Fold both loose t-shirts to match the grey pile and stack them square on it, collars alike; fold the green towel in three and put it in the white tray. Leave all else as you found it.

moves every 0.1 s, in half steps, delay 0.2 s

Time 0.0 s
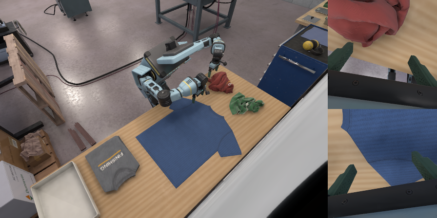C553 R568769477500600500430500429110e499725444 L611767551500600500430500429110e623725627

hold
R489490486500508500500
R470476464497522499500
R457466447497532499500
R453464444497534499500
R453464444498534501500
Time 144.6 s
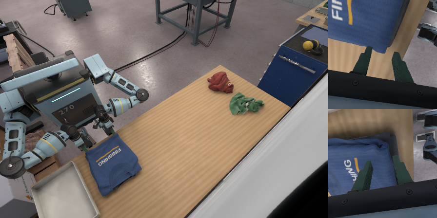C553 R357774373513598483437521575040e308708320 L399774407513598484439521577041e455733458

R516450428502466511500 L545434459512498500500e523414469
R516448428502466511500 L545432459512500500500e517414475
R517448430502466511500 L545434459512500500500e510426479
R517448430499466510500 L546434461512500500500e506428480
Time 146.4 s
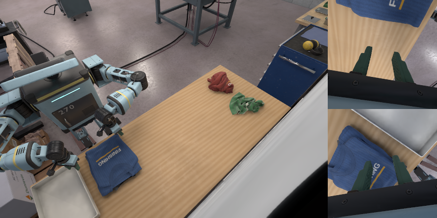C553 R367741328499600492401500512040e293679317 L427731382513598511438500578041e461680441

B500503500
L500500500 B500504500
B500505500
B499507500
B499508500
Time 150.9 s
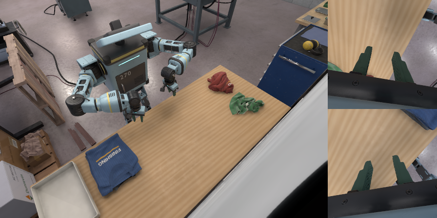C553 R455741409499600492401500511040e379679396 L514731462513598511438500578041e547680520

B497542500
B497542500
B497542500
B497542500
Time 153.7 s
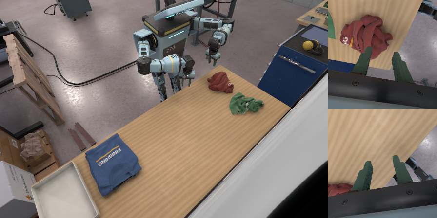C553 R543741489499600492401500511040e467679477 L602731543513598511438500578041e635680601

B498530500
B498529500
B498528500
B498527500
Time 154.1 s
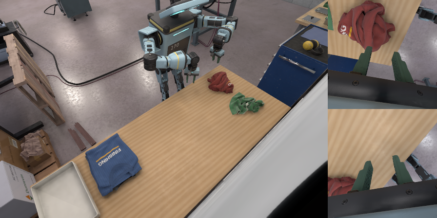C553 R552741498499600492401500511040e477679486 L612731552513598511438500578041e645680610

R500500500 B498526500
B498525500
B498524500
B499523500
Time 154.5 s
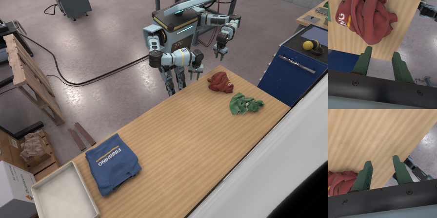C553 R561741506499600492401500511040e486679494 L620731560513598511438500578041e654680618

B499522500
B499520500
B498519500
B498518500
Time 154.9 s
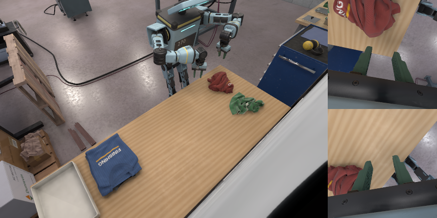C553 R568741512499600492401500511040e493679500 L628731566513598511438500578041e661680624

B499517500
B499516500
B499515500
B499513500
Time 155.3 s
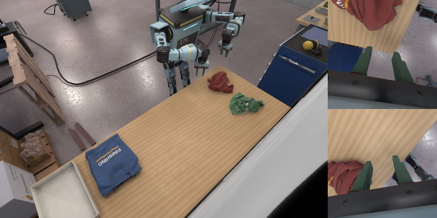C553 R574741518499600492401500511040e499679506 L633731571514598511438500578041e667680630

B499512500
B499511500
B499510500
B500508500
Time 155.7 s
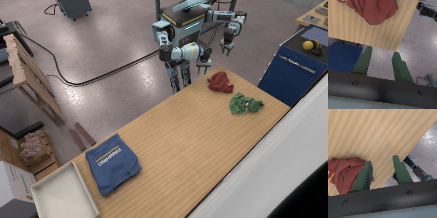C553 R578741522499600492401500511040e503679510 L637731575514598511438500578041e671680634

B500507500
B500505500
B499504500
B499503500
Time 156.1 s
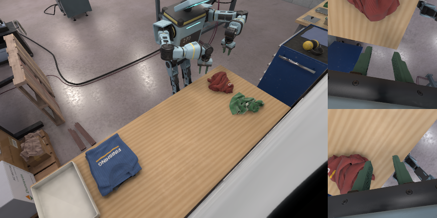C553 R580741524499600492401500511040e506679512 L640731577513598511438500578041e674680636

hold
hold
hold
R500512507500488500519 L494514502498486501540
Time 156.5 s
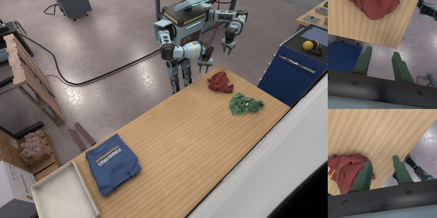C553 R581741525499600492401500511040e507679513 L641731578513598511438500578041e675680637

R501522516503474501500 L488526507494474502540
R501528521503470501500 L485532510492468503540
R500526519503470501500 L485532510492468503531
R500528519501470502500 L484532508494468502500
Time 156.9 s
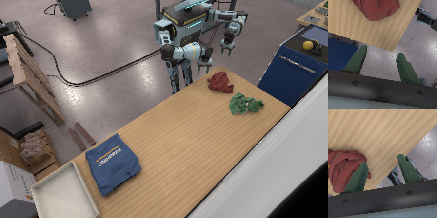C553 R581744527499600493400499499059e507680513 L639735579511599510428501570067e675681638

R500530519501470502500 L484532508494468502500
R500528519503470501500 L485532507492468503500
R500526519503470501500 L486532509492468503500
R500528519503470501500 L486532509494468502500
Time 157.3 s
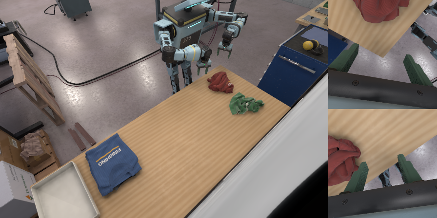C553 R581750531500600494403499477059e508683513 L635742581508599507414503550090e676685639

R500528519503470501500 L485532507494468502500e503512508
R500528519503470501500 L485532507492468503500
R500526519501470502500 L485530507491468501500
R498528520501470502500 L486532509492468503500
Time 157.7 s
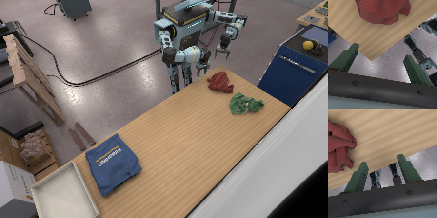C553 R581756535501600496410499456059e509686513 L632749582505600504404504528090e677689641

R500528519503470501500 L485532507492468503500
R500528519503470501500 L485532507494468502500
R500526519503470501500e512506500 L485532507494468502500
R500526519503470501500 L485532507492468503500
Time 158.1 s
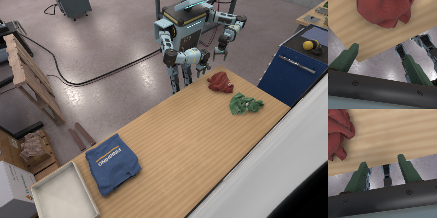C553 R581762539501600498423499437059e511690513 L629755584503600499400503504090e678694643

R500528519503470501500 L486532509492468503500
R500526519503470501500 L488530507491468501500e500516507
R499526517501472502500 L488530507494470502500
R499516510500484500500 L490518504497482502500
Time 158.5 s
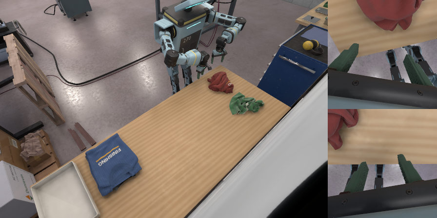C553 R581768543500600500439500421059e513692513 L626762586502600494402501479090e678699645

L497506502498494501500
hold
R500500500500500500500
R505502504500500500491 L504500502500502500470
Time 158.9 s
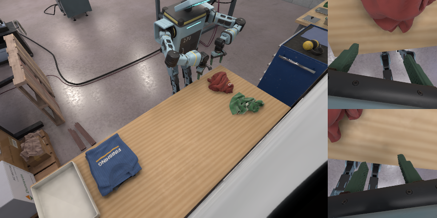C553 R581771545500600500448500415059e515694513 L625765586503600492405500468090e678701645

R526516526500496500500 L524500520500510500500
R550532549500492500500 L546500539500518500500
R565540561500490500500 L560500550500522500500
R565540561500490500500 L560500550500524500500
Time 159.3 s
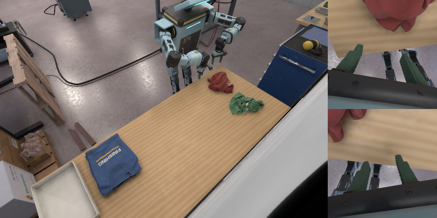C553 R585773549500600500449500414050e518695514 L628765589502600492404500473068e679701648

R562540560500490500500 L559500548502524499500
R561540559500492500500 L558500546502524499500
R562540560500492500500 L558500546500524500500e504482578
R560538557500492500500 L555500546500522500500
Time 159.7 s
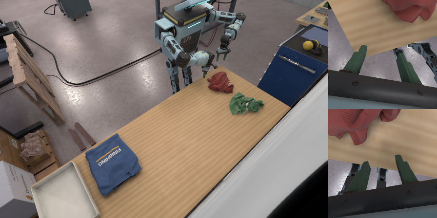C553 R599782561500600500456500410050e536702521 L642765599501600492400500490060e683699666

R540538534501494497500 L534500528500514500500
R518540510 L511500510
R506540494
R504540495500500500500
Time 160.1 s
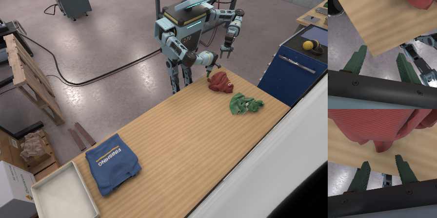C553 R609790571500600500460500408050e549709530 L651765607500600491400500503060e684696680

R506538498
R506536498
R505522497
hold
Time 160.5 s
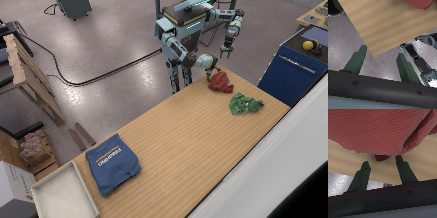C553 R610799570500600500460500408050e550714532 L651765607500600491400500503060e684696680

hold
R498500501
hold
R500502500
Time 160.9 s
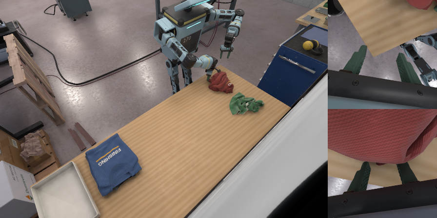C553 R611801570500600500460500408050e551715533 L651765606500600491400500503060e684696680

R499504498
R500504500
R500504500
R500504500
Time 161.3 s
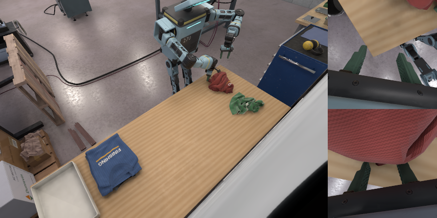C553 R611801570500600500460500408050e550715533 L651765607500600491400500503060e684696680

R500504500
R500504500
hold
R500502500
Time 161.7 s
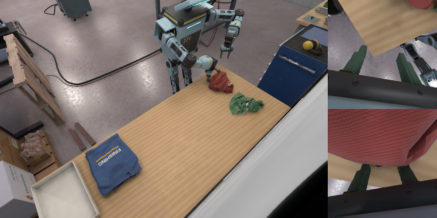C553 R611802570500600500460500408050e550716533 L651765607500600491400500503060e684696680

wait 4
R500502500
R500504500
R500506500
R500506500
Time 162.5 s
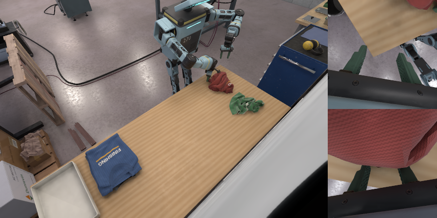C553 R611803570500600500460500408050e551716533 L651765607500600491400500503060e684696680

R500504500
R500504500
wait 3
R500504500500500500460
R500504500500500500460
R500504500502500499460
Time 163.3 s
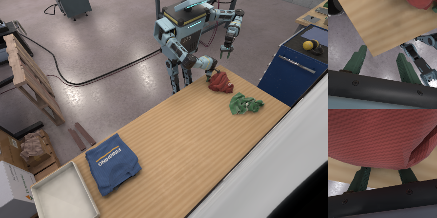C553 R611803570500600500460500408050e551717534 L651765607500600491400500503060e684696680

R500504500503500501490
R498504501501500502490
R498504501500500500490
R498502501500500500490
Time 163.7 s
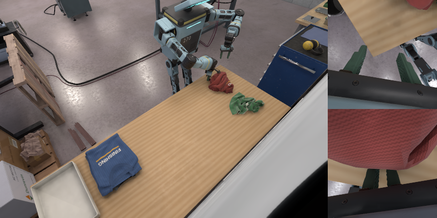C553 R611803569500600500460500408020e551717534 L651765607500600491400500503060e684696680

R498504501500500500495
R500504500500500500493
R500502500501500502495
R498504501
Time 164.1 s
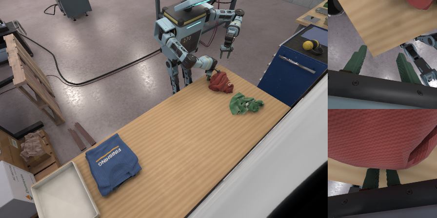C553 R611804570500600500460500408011e551717534 L651765607500600491400500503060e684696680

hold
hold
R498504501502500499490
hold
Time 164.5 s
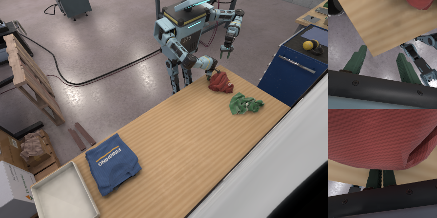C553 R611803569500600500460500408005e551717534 L651765607500600491400500503060e684696680

hold
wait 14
R498496501
R496486500
R496480498
